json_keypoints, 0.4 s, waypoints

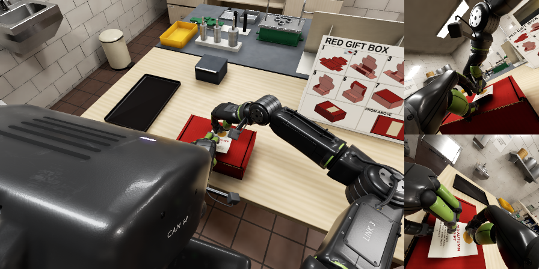R 521 24 940, 7 18 -98, 38 90 19, 0, tips 17 49 121, 23 53 126, 6 45 122, -10 43 56, -22 42 51. L 443 17 952, 77 4 -64, -63 -14 -76, 18, tips 14 -28 125, 24 -61 126, 7 -62 125, -10 -39 64, -22 -40 58. Base. Camera 23 -121 1549, 59 25 -77, 32 -94 -5
{"right": {"points": [512.1, 2.5, 1057.6, 517.0, 15.1, 937.9, 524.6, 33.2, 941.8], "thumb": [16.5, 49.5, 121.1], "index": [22.8, 52.8, 126.1], "middle": [6.0, 44.9, 122.1], "ring": [-9.9, 42.9, 55.8], "little": [-21.7, 41.5, 51.1]}, "left": {"points": [350.9, 12.9, 1028.8, 431.1, 14.8, 937.4, 455.1, 20.2, 966.6], "thumb": [14.4, -28.3, 124.8], "index": [23.6, -61.3, 125.5], "middle": [6.7, -61.6, 125.5], "ring": [-9.7, -39.3, 64.5], "little": [-21.9, -40.3, 58.2]}, "base": [0.0, 0.0, 0.000]}

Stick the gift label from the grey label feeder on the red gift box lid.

{"right": {"points": [513.4, 1.9, 1048.7, 518.0, 12.6, 928.9, 525.8, 30.7, 932.5], "thumb": [18.7, 70.7, 109.1], "index": [19.0, 34.2, 117.4], "middle": [4.8, 35.2, 116.8], "ring": [-10.0, 43.2, 55.6], "little": [-21.4, 41.5, 51.1]}, "left": {"points": [352.2, 71.3, 1079.3, 424.8, 70.2, 982.2, 449.3, 72.7, 1006.7], "thumb": [15.0, -32.4, 123.3], "index": [23.2, -60.5, 124.9], "middle": [6.6, -61.5, 125.5], "ring": [-9.7, -39.5, 65.5], "little": [-20.9, -39.3, 60.0]}, "base": [-0.1, -0.1, 0.000]}
